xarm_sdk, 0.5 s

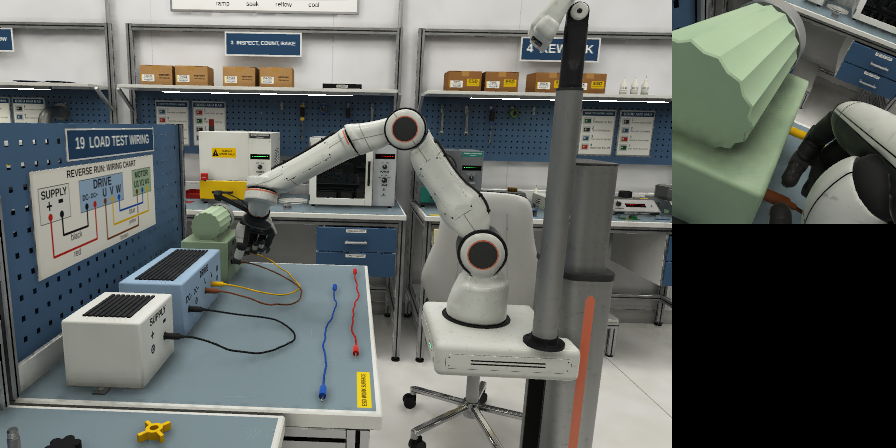R 734 -208 55, 30 -1 -95, 2 -100 1, 8, tips 24 46 155, 25 89 157, 9 62 105, -14 57 93, -30 56 83. Base. Camera 357 1267 467, 6 -98 -19, -100 -6 2
arm.set_servo_cartesian([734.2, -207.8, 54.8, 179.2, -17.7, 1.6])
arm.set_gripper_position(52)
arm.move_thumb(24.2, 45.5, 154.8)
arm.move_index(24.8, 88.5, 157.0)
arm.move_middle(9.2, 61.7, 105.0)
arm.move_ring(-13.9, 57.4, 93.2)
arm.move_little(-30.5, 56.3, 82.9)
base.move(0.0, 0.0, 0.0)

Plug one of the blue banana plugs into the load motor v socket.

arm.set_servo_cartesian([656.8, -200.9, 94.7, 179.3, -18.2, -7.0])
arm.move_thumb(23.9, 44.9, 154.7)
arm.move_index(24.7, 88.5, 157.0)
arm.move_middle(9.2, 61.8, 105.3)
arm.move_ring(-14.0, 57.8, 92.7)
arm.move_little(-29.7, 55.3, 84.6)
base.move(-0.1, 0.0, 0.0)
